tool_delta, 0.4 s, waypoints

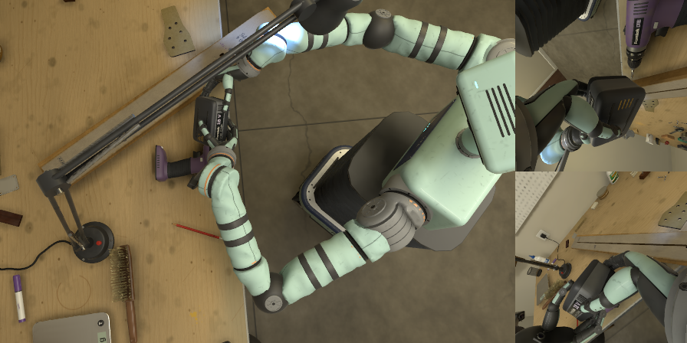R -104 851 305, -35 24 -91, -71 56 42, 72, tips 13 0 105, 18 85 105, 3 83 106. L -107 861 262, -50 19 84, -67 -70 -24, 56, tips 15 -5 105, 19 -75 105, 4 -74 105. Camera 1999, 1 99 16, 100 -1 0

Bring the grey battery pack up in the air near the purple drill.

R500497498501500502486t503550491i499464501m500483499 L500500496500501499517t499508500i499490500m500493500
